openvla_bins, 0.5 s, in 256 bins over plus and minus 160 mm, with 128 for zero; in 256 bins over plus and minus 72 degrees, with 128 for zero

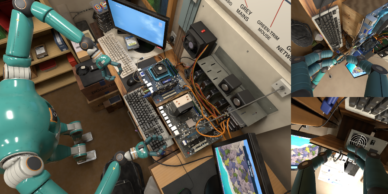R 89 253 852, 94 -29 17, -33 -64 69, 39, tips 0 -28 145, 12 27 147, -12 27 146. L -164 -117 901, 62 68 40, 78 -46 -42, 30, tips 0 24 130, 12 -23 131, -12 -23 131. Base. Camera 1776, 2 -42 -91

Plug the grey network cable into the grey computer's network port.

131 124 128 136 125 128 52 128 132 128 128 124 128 128 124 128 128 128 128 128 128 128 60 128 128 128 128 128 128 128 128 128 128 128 128
